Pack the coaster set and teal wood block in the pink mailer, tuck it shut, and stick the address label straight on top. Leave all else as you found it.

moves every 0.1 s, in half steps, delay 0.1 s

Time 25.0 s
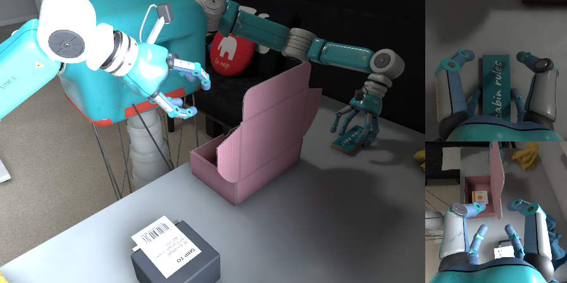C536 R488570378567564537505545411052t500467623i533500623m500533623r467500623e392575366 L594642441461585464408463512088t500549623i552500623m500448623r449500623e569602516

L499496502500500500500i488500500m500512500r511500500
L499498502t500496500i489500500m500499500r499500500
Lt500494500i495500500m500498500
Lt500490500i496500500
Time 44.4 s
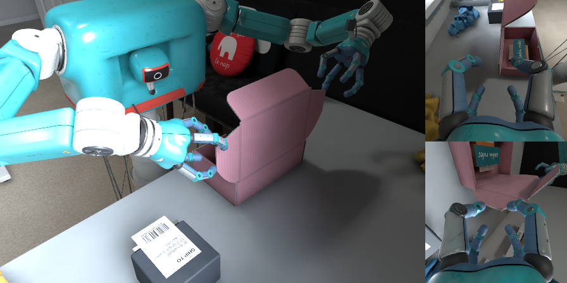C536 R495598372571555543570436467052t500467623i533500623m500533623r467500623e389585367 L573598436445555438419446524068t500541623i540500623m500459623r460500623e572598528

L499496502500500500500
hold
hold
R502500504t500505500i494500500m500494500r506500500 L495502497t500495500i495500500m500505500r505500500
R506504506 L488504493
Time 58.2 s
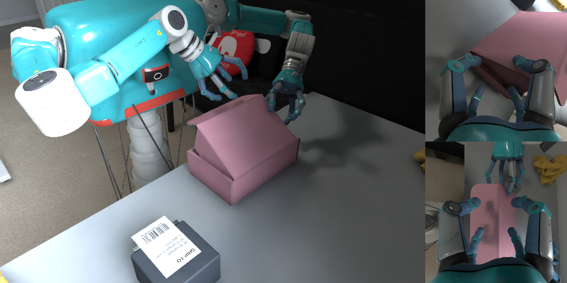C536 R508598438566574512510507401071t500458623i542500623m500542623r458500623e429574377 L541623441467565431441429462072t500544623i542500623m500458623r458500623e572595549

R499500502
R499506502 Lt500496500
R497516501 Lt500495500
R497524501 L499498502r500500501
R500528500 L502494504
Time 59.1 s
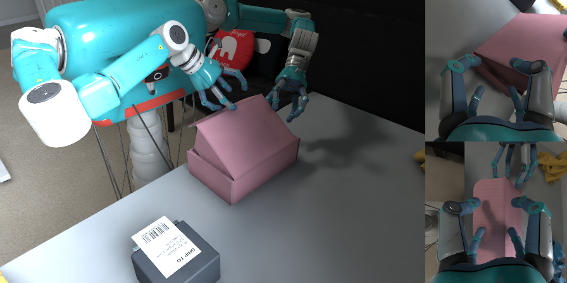C536 R508606438566574512510507401071t500458623i542500623m500542623r459500623e428579377 L544620442467565432440430462067t500539623i542500623m500458623r457500624e572594550

L559474456500520477500
Rr498500501 L566480437501526471500
R500500500r497500501 L568484426500528465500
L561490422501530463500
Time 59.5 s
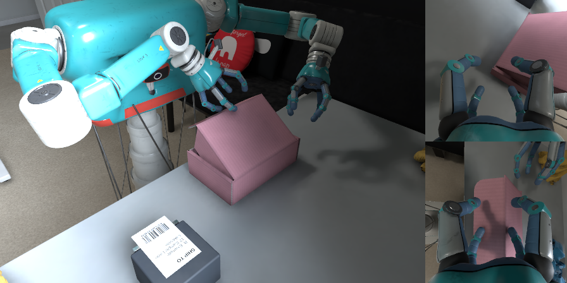C536 R509606438566574512510507401071t500458623i542500623m500542623r459500623e428580377 L557616431469571437423442473070t500541623i542500623m500458623r458500623e573593538

L549496422501528463500
R500498500 L519506425501524468500
R500498500498498499500r497500500 L484516430499520474500
L451528433501516479500
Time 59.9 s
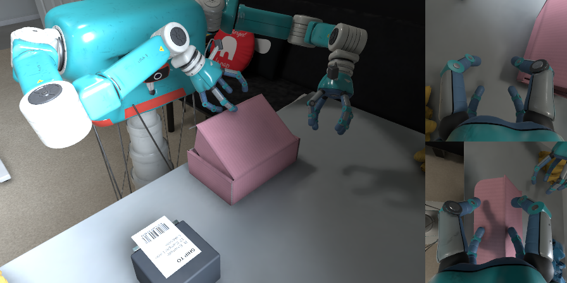C536 R509606438566574512510507401071t500458623i542500623m500542623r458500623e428580377 L565617414475578442407463490070t500542623i542500623m500458623r457500623e572591518

R498498499r497500500 L434534435500512484500
L425538434499510486500
R500498500 L425538438499510486500
L430536449500510488500
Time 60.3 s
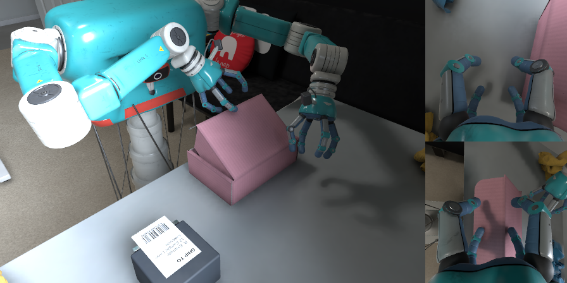C536 R509607438566574512510507401071t500458623i542500623m500542623r458500623e428580377 L551625400479581445403475499070t500542623i542500623m500458623r457500623e567593503

R500500500 L442532460499506490500
R501500498 L453530477
R502502497 L463524487499502497500
R506504494 L477516496
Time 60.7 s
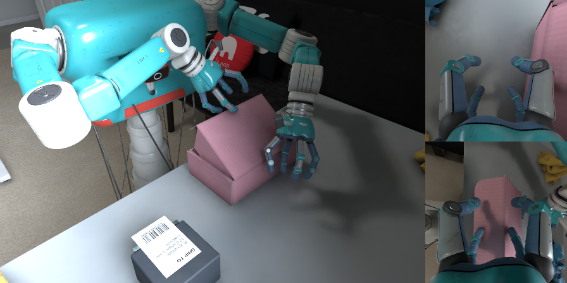C536 R509607437566574512510507401071t500458623i542500623m500542623r457500623e428580377 L539632393482582445402481503070t500542623i542500623m500458623r457500623e562595493

R509510489 L485510498
R515514483 L490506501
R516516482r501500500
R514518485 Lr499500500
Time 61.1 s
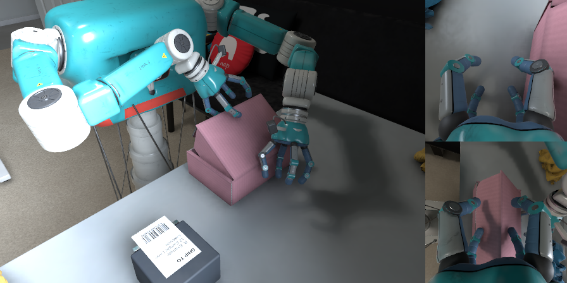C536 R512609434566574512510507401071t500458623i542500623m500542623r456500623e427582376 L537634392482582445402481504070t500542623i542500623m500458623r459500623e561597492

R510520492e495508497
R503522499
R497520505 Lr498500500
R493518508500500500500r501500500
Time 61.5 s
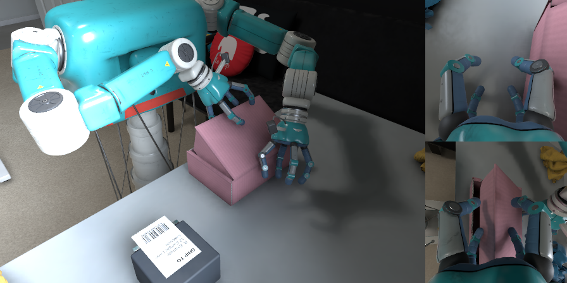C536 R513614433566574512510507401071t500458623i542500623m500542623r456500623e427583376 L537634392482582446402481504070t500542623i542500623m500458623r459500623e561597492

R493518508r503500500
R493516508499502506500 Lr497500500
R495514509499504513500r506500500
R499510509497508524500r507500500
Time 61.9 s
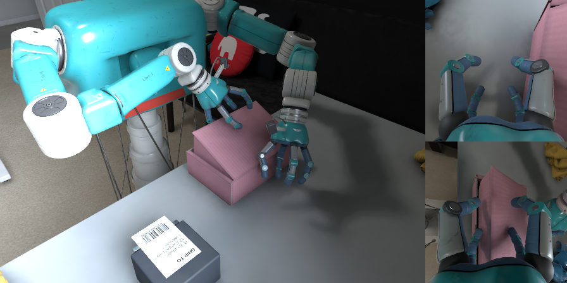C536 R512617434564576510509506401071t500458623i542500623m500542623r453500623e427585377 L537634392482582446402481504070t500542623i542500623m500458623r458500623e561597492

R499508509496510530500r508500500
R499508509497510533500r508500500
R500512507499510537500r506500499
R502514508498508538500r504500499
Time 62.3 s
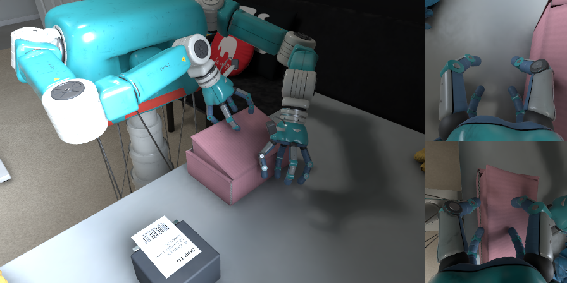C536 R512620435547588505501505400072t500458623i542500623m500543623r459500624e435581381 L536635392482582446402481504070t500542623i542500623m500458623r457500623e561597492

R502514508497506536500
R500516507495506535500r501500500
R499518506497506533500r498500500
R499520506501504529500m500499500r497500500 Lr500500501
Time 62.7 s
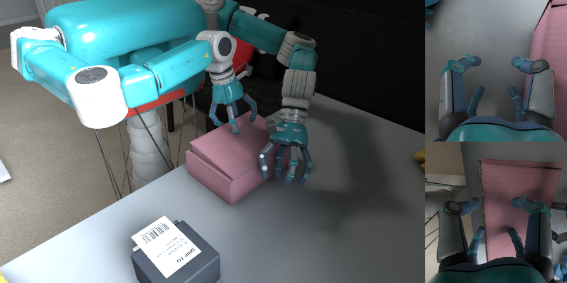C536 R512623436523597501495502400072t500458623i542500623m500543623r462500623e444577388 L537635392482582445402481504070t500542623i542500623m500458623r457500623e561597492

R499520506505502522500
R498514503504500512500r497500500 Lr501500500
R498508503503500507500
R498504503502500504500m500498501
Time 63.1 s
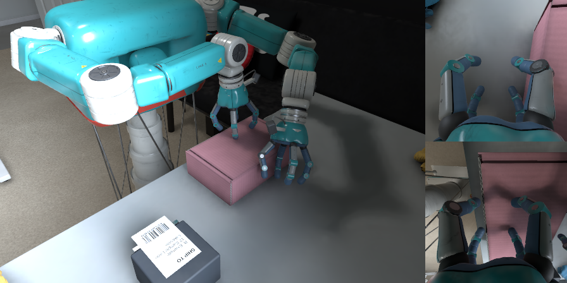C536 R512627436510599503494504400072t500458623i542500623m500543623r459500623e448578393 L537635392482582445402481504070t500542623i542500623m500458623r457500624e561597492

R498504503502500504500
hold
hold
hold
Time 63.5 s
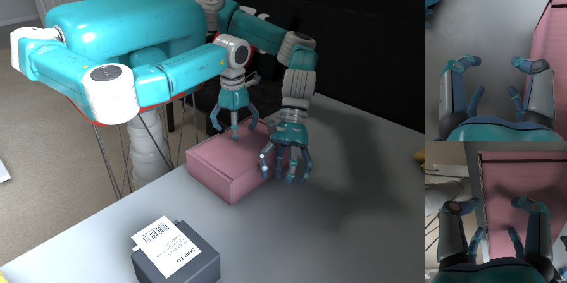C536 R512627436507600504494504400071t500458623i542500623m500542624r458500623e449579394 L537635392482582445402481504070t500542623i542500623m500458623r457500623e561597492

R495490504t500505501i495500500m500494500r505500501 L499488502t500492500i492500500m500508500r508500500
R490480501501500498500m500495500 L500478500t500488500i488500500m500512500r512500500
R482468491499500495500t500505500i495500500m500494499r505500500e484478481 L501462498t500488500i488500500m500512500r512500500
R471460478495498490500t500506500i495500500m500494500r505500500 L503452499t500488500i488500500m500512500r512500500
R459460459490496482500i495500500m500495500r505500500 L508446507502502504500t500489500i488500500m500512500r513500500
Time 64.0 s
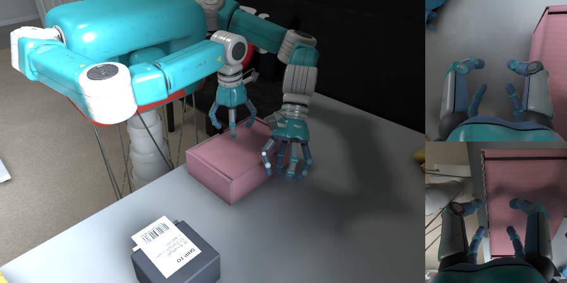C536 R510624436509600504494504400062t500462624i538500623m500538623r462500623e447577392 L537631392482582445402481504051t500532623i533500623m500467623r466500623e561595492

R449468441487494476500t500507498i491500498m500491498r510500498 L513450522504504509500t500489500i489500500m500512500r513500500
R443474428483492471500t500502500i497500500m500498500r503500500 L519456542508508514500t500488500i488500500m500513500r513500500
R439476423479492469500 L521464562512510519500t500489500i488500500m500513499r513500499
R437476422480492467500i502500501 L510472576512510519500t500497499i495500498m500506498r506500498
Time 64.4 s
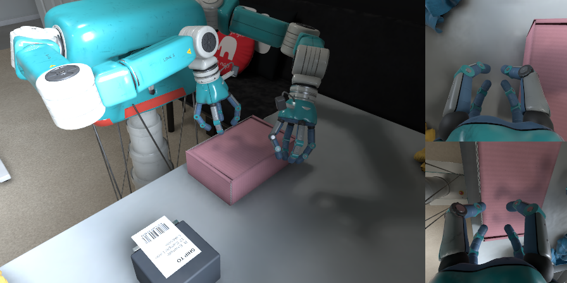C536 R500617424526596494498495400048t500469622i531500622m500530622r469500622e433573380 L540621396476582449403475506026t500519623i520500623m500480624r480500624e564590494

R439478423480492467500 L494478580510510518500t500490495i484500492m500516492r517500492
R439482423479492469500m500501500 L479484578508508514500t500499499i497500499m500502499r503500499
R440488422479492469500 L470488573507506509500t500491496i487500494m500512494r513500494
R440502422482492468500e358516480 L473492556504504505500t500486492i482500488m500519487r519500487
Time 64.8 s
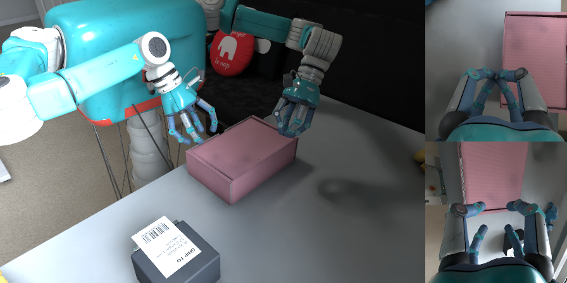C536 R488613407549585482500479402051t500467623i532500623m500532623r468500623e408573369 L539616413462582457408463510004t500509620i508500619m500492620r492500620e569590505

R440514422482494468500e351520492 L481494535502502504500t500502503i503500503m500498503r497500503
R440522422480494467500e346524508 L491496518t500503502i502500502m500498501r499500501
R441526420480492467500e347522525 L496496507t500502501m500499501
R440528422480492467500e358516538 Lt500499499m500502499r502500499
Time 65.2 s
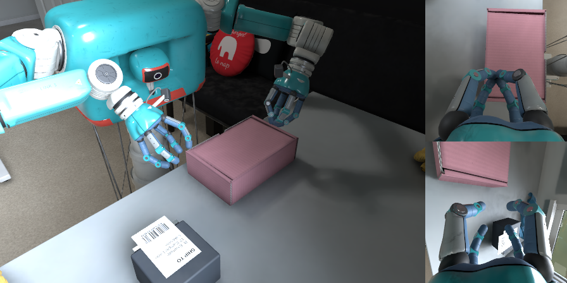C536 R475615390568568474498465406052t500467623i533500623m500533623r468500623e376577367 L535616422459582460409460510005t500510622i509500621m500491622r492500622e571590512

R441528423480494467500e373510545 Lt500492496i490500494m500511494r511500494
R445528425480494467500 Lt500487493i482500489m500518489r518500489
R448526431482492473500 Li484500489r517500489
R459520452486494480500 Lt500502501i503500502m500498501r498500501
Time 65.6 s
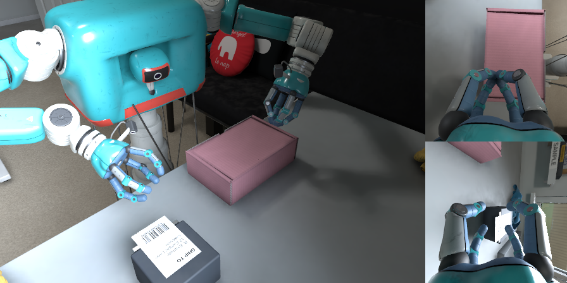C536 R463621373583545469493452412052t500468623i533500623m500533623r468500623e349580377 L535616422459582460409460510001t500507621i506500620m500493620r494500620e571590512

R475512471491496488500 Lt500504503i505500504m500496503r495500503
R489504487495498492500 Lt500504502i505500503r495500503
R495500492 Lt500501501
R498498499499500497500 Li501500500
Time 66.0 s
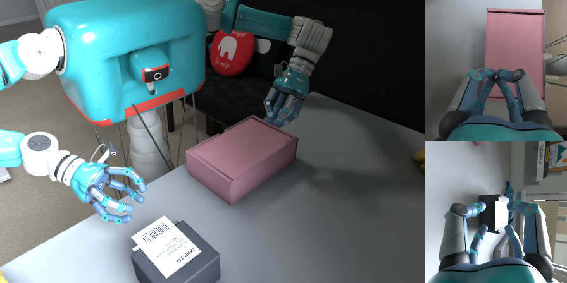C536 R457624365589534469491447416052t500468623i533500623m500533623r467500623e341583383 L535616422459582460409460510007t500510623i510500623m500490623r491500623e571590512

hold
hold
hold
R505502496493500496500t500505500i495500500m500495500r505500500
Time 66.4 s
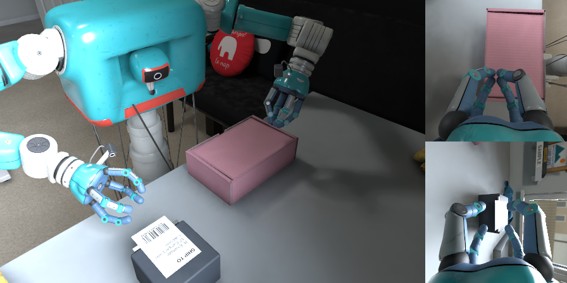C536 R457625365589533469491447416052t500468623i533500623m500533623r467500623e341584383 L535616422459582460409460510008t500510623i511500623m500489623r490500623e571590512

R509508489489500491500
R516516482484500484500t500506500i494500500m500495500r505500500
R521518477479500480500t500506500i494500500m500495500r505500500
R522518476480500483500t500505500i494500500m500495500r505500500
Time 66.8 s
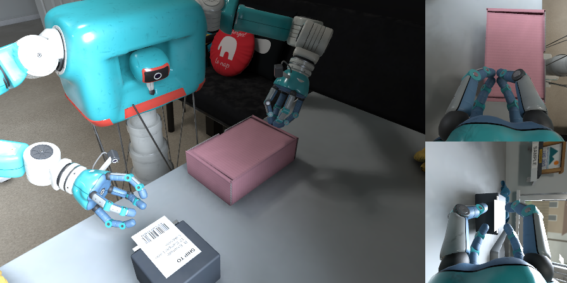C536 R459626362591525467487441420043t500472623i528500623m500529623r472500623e341593384 L535616422459582460409460510008t500510623i511500623m500489623r490500623e571590512

R520514475485500486500t500505500i494500500m500495500r505500500e517568515
R520508479t500505500i494500500m500495500r505500500e519540504
R519502481t500505500i494500500m500495500r505500500e519518495
R515498483t500505500i494500500m500495500r505500500e516508493
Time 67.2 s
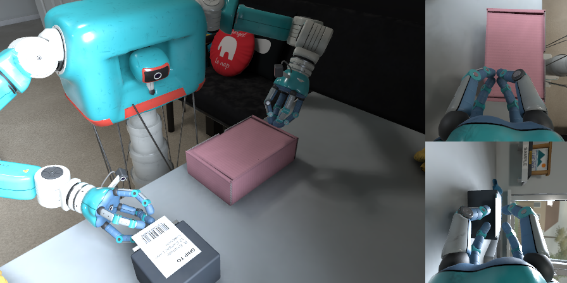C536 R463630357593512465481434427032t500478623i522500623m500523623r477500623e344608387 L535616422459582460409460510008t500510623i511500623m500489623r490500623e571590512

R511498490t500505500i494500500m500495500r505500500e513502494
R505498496t500505500i494500500m500494500r505500500
Rt500505500i494500500m500494500r506500500
Rt500505500i494500500m500494500r506500500
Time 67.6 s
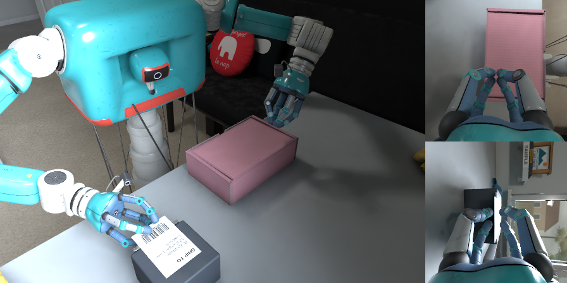C536 R466630354593512465481435427020t500484623i516500624m500518623r482500623e347609386 L535616422459582460409460510008t500510623i511500623m500489623r490500623e571590512

Rt500505500i494500500m500494500r506500500
Rt500505500i493500500m500494500r506500500
Rt500506499i493500499m500494499r506500499
Rt500506499i493500499m500494499r506500499
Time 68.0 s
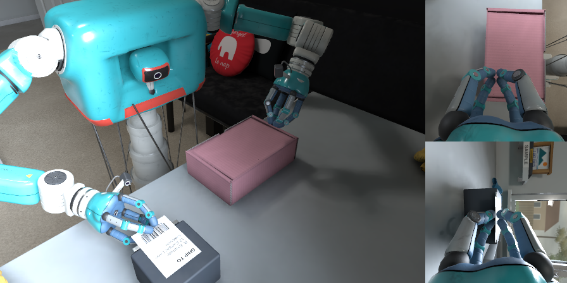C536 R466630354593513465481435427008t500490624i509500624m500512624r488500624e347609385 L535616422459582460409460510008t500510623i511500623m500489623r490500623e571590512

Rt500506500i498500499r506500500
Rt500501499m500499499r505500500
Rt500504498i493500497m500495498r503500498
R501498498t500508495i486500493m500489494r509500494
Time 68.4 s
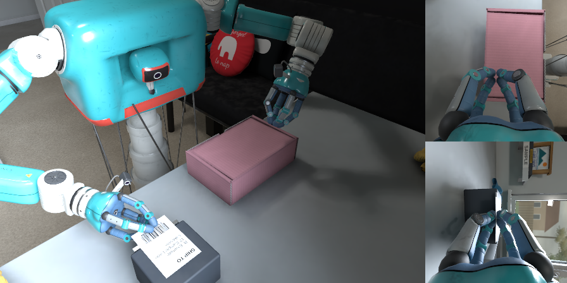C536 R466630354593512465481435427004t500492625i508500625m500509624r492500625e346609386 L535616422459582460409460510008t500510623i511500623m500489623r490500623e571590512

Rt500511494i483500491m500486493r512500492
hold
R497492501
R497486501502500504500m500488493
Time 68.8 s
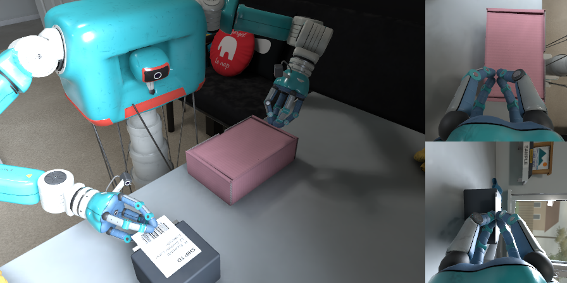C536 R466630354593512465481435427002t500492624i506500624m500508623r493500623e347609385 L535616422459582460409460510008t500510623i511500623m500489623r490500623e571590512

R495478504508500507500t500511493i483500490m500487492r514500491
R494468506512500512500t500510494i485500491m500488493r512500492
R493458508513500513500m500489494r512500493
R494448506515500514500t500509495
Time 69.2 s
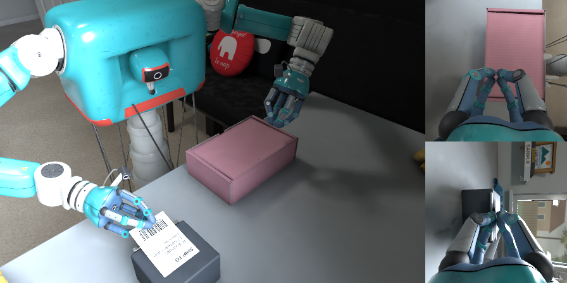C536 R465626355592519466484438424001t500493623i506500624m500507623r493500623e347599382 L535616422459582460409460510008t500510623i511500623m500489623r490500623e571590512

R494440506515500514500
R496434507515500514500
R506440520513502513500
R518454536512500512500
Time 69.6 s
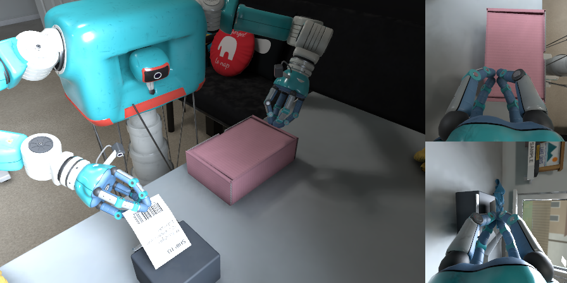C536 R465615356590531468490445417000t500493623i506500624m500507623r493500623e347578378 L535616422459582460409460510008t500510623i511500623m500489623r490500623e571590512

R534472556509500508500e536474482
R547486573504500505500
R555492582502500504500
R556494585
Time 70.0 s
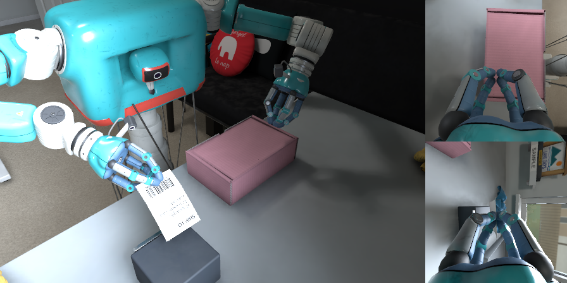C536 R471609367587539470493450414000t500493623i506500624m500507623r493500623e355571374 L535616422459582460409460510008t500510623i511500623m500489623r490500623e571590512

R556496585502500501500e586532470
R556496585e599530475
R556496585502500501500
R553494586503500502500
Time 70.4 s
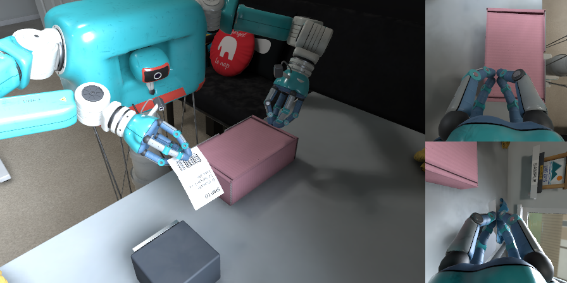C536 R484608385587540471493451413000t500493623i506500624m500507623r493500623e374578368 L535616422459582460409460510008t500510623i511500623m500489623r490500623e571590512

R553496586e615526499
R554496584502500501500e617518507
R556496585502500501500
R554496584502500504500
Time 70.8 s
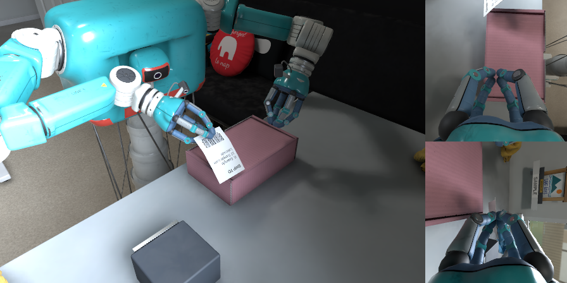C536 R496608402586542472494453412000t500493623i506500624m500507623r493500623e398584367 L535616422459582460409460510008t500510623i511500623m500489623r490500623e571590512

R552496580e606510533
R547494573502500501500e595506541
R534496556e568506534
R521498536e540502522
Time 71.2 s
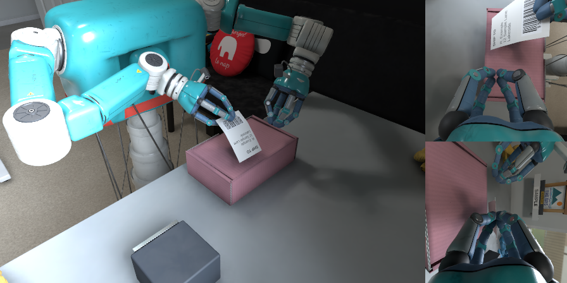C536 R508608419585544472495454411000t500493623i506500624m500507623r493500623e422587374 L535616422459582460409460510008t500510623i511500623m500489623r490500623e571590512

R510496518e521502512
R505496508e509500505
hold
hold
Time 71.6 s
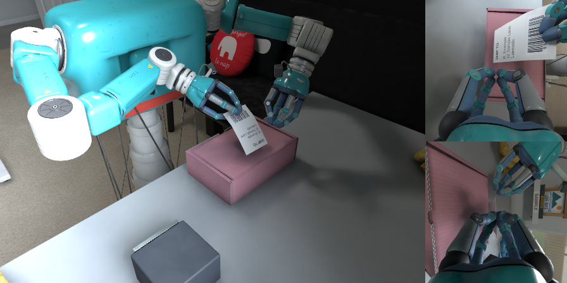C536 R511608424585544472495454411000t500493623i506500624m500507623r493500623e428587377 L535616422459582460409460510008t500510623i511500623m500489623r490500623e571590512

hold
R498500503 L495498501499504502500
R500506504 L489500498499512502500
R501512505501498498500 L483502497498520503500
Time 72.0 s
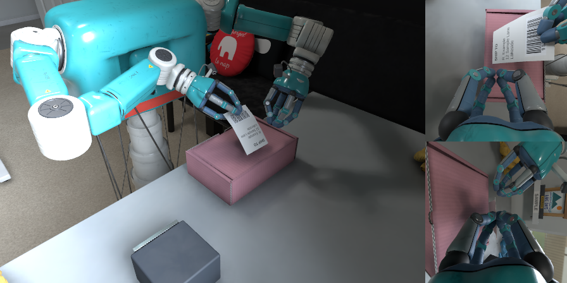C536 R511609424585544472495454411000t500493623i506500624m500507623r493500623e428588378 L534616421457581461410459514008t500510623i511500623m500489623r490500623e571591511

R502516504502498497500 L477504496497526505500
R501520505504500498500 L474504493497530505500
R500522507504500498500i486499492r512499493 L469504493497532505500
R498524508504500500500i486499492r512499493 L469506493497534505500
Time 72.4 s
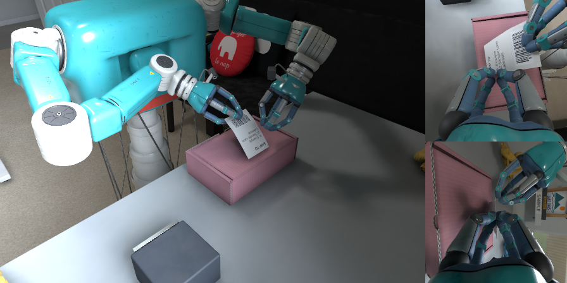C536 R512613425586543474495457410000t500493623i506500624m500507623r493500623e427592378 L529617420446579470417456533008t500510623i511500623m500489623r490500623e568593506

R495524509507500504500i486499492r512499493 L471506494497534505500
R492524509509500508500i485499492r512499493e497510501 L471506494497530505500
R492526509511500509500i485499492r512499493e497508501 L471508494497526505500
R493528508515500514500i485499491r512499493 L471514494498518503500
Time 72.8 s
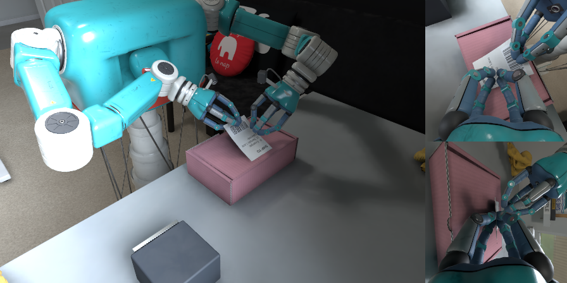C536 R511618427585548476496461408000t500493623i506500624m500507623r493500623e427595379 L523619419439576480427454550008t500510623i511500623m500489623r490500623e566595500

R494528506517500518500i485499491r512499493 L473518495499510502500
R496524502516500516500i485499491r512499493 L476522497
R498518503513500513500i486499491r512499493 L482522499
R498510503509500508500i486499491r512499493 L488522500
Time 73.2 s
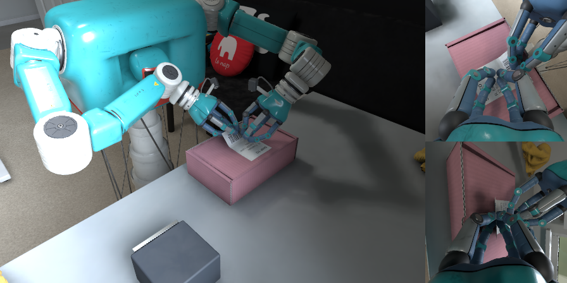C536 R510625428579559483500472404000t500493623i506500624m500507623r493500623e426597379 L518624418436576484431453555008t500510623i511500623m500489623r490500623e563598497

R496504502i486499491r512499493 L495518501
R498500499502500501500i486499492r512499493 L496514502
R500500500i485499491r513499492 L499508502
Rt500511494i483499490m501487492r514499491 L499502502
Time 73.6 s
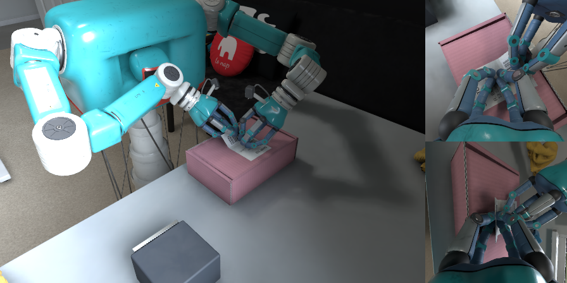C536 R510626428577562485501476403001t500493623i506500624m500507623r493500623e425597378 L517628418436575484431453555007t500510623i511500623m500490623r490500623e562600497

Rt500512493i482499488m501486491r516499490
Ri481499488m501485491r516499490 L499500502
Ri481498488r516499490 Lr499500500
Ri481498488r516499490
Ri481498488m501485491r516499490 L499502502m500498500
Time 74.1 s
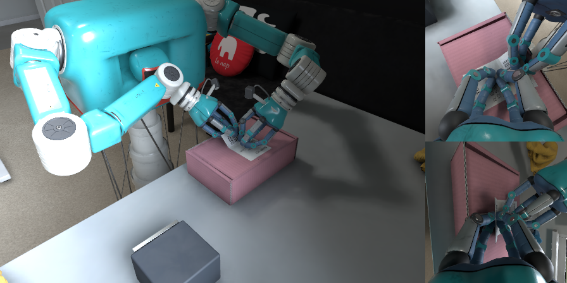C536 R510626428577561485501476403000t500493623i506500624m500507623r494500622e425598378 L517628418436576484431454555007t500510623i511500623m500491623r490500623e562601497

Ri481498488m501485491r516499490 Lm500498501
Ri481498488m501485491r516499490 L500504500m500497501
Ri481498488m501485491r516499489 L500504500r498500501
Ri481498488m501485491r516499489 Lm500496502r497500501
Ri481498488m501485491r516499489
Ri481498489m501485491r516499490 Lm500495502
Ri481498489m501485491r516498490 Lm500495503r496500502
Rt500509495i486499492m501488494r512499493
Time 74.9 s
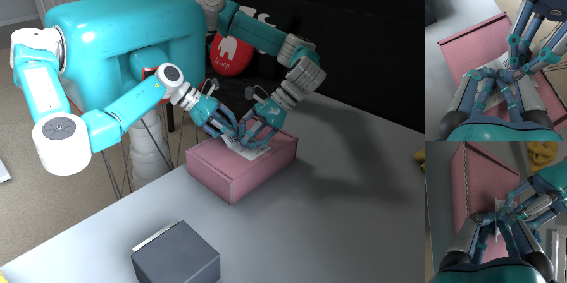C536 R510626428577561485500475403000t500493623i506500624m500507623r494500622e425598378 L517628418436575484431454555006t500510623i511500623m500491622r491500622e562601497

Rt500503498i495500497m500496498r504500498 Lm500494503
Rt500499500i501500500m500501500r499500500 Lr495500502
Rt500498500i502500500m500502500r498500500 Lm500493503
Rt500496500i503500500m500504500r496500500 Lr495500503
R500498500t500495500i504500499m500504500r495500500 Lm500492503
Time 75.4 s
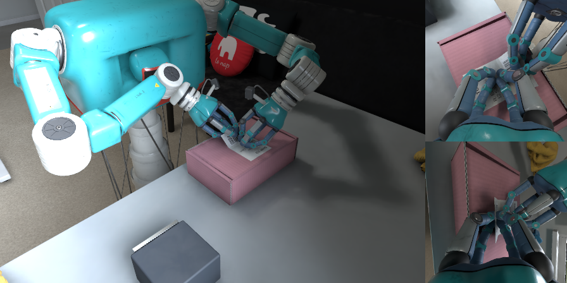C536 R510626428577562485501476403003t500492623i508500625m500509623r493500623e425598378 L517628418436575484431454555006t500510623i511500623m500491622r491500622e562601497

Rt500492500i509500498m500507499r491500500 Lr494500503
Rt500491501i507500499m500506500r489500502
Rt500490501i505500500m500503500r487500502 Lm500491504
Rt500490502i501500500r486500503
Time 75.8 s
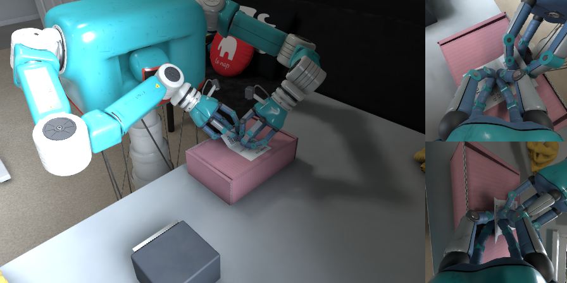C536 R510626428577562485500476403011t500490621i514500623m500514623r492500620e425598379 L517628418436575484431453555006t500510623i511500623m500491622r491500623e562601497

Rt500490503r485500504 Lm500491504r493500503
Rt500493502i498500499m500499499r490500503
Rt500500501i493500497m500494497r499500501 Lm500490504
Rt500506498i488500494m500488494r506500497 Lr493500503
